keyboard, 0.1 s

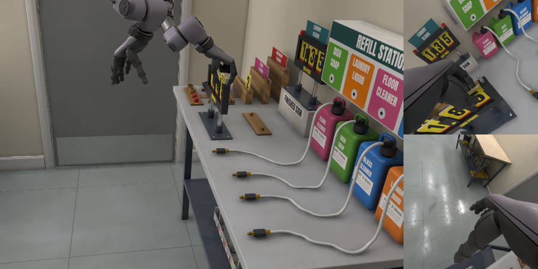R -194 428 1201, 16 97 -18, -84 23 49, 96, tips 15 -12 123, 26 105 124, 5 106 125, -16 106 122, -40 102 103. L 110 485 1395, 10 100 0, -99 10 -14, 17, tips 15 -30 125, 22 -63 126, 5 -62 125, -11 -40 64, -27 -38 57. Base. Camera 1453, 3 45 89, 100 -6 0

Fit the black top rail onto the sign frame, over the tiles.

L> r1 little 0 0 1
